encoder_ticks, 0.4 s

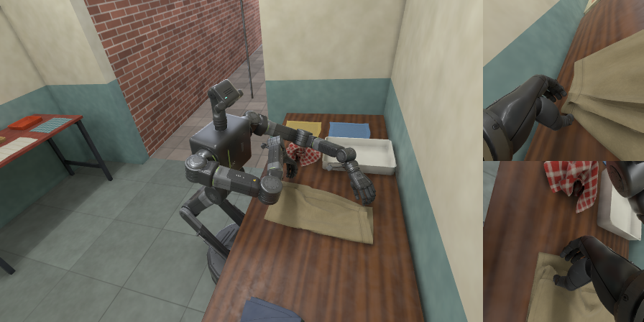R joints 78 -13 -89 103 57 -91 33, 258 172 57, 10 -39 -91, 25 90 -36, 41, tips 15 19 125, 21 75 126, 4 75 126, -12 76 122, -28 78 110. L joints 58 34 -49 76 71 -45 -24, 652 159 52, 28 -15 -95, -66 69 -30, 43, tips 15 -18 124, 21 -76 125, 4 -76 125, -12 -76 122, -27 -78 110. Torso joints 251. Base. Camera 761 -824 986, -50 64 -58, 83 54 -13
2933,1902,1036,3224,2700,1007,2427,41,15,19,125,21,75,126,4,75,126,-12,76,122,-28,78,110,2713,2441,1488,2912,2858,1530,1777,43,15,-18,124,21,-76,125,4,-76,125,-12,-76,122,-27,-78,110,251,0,0,2048

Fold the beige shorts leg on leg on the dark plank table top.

2999,1967,1070,3290,2748,1108,2460,46,15,16,125,21,77,126,4,77,126,-12,77,122,-28,79,109,2775,2456,1464,2961,2804,1431,1850,47,15,-16,124,21,-77,125,4,-78,125,-12,-78,122,-27,-80,110,251,0,0,2048
